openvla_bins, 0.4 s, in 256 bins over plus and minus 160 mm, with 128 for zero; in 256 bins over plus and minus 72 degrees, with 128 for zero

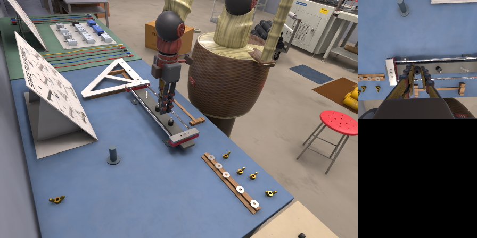R -54 -45 808, -10 78 62, -54 -57 62, 17. Base. Camera 605, 11 -77 -63

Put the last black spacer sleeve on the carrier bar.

94 78 186 127 127 127 19 128 128 128
